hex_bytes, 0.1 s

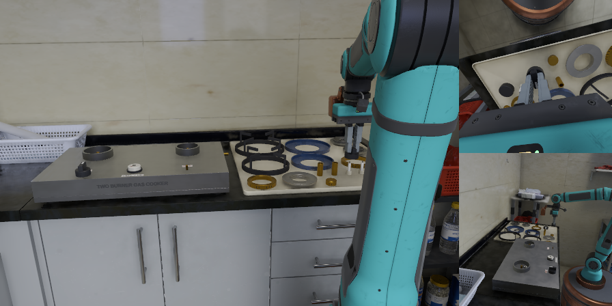R 335 289 947, 1 100 0, -100 1 -8, 11. Camera 402, 0 30 95, 100 2 0

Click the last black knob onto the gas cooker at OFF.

8069667D3800800800FFF
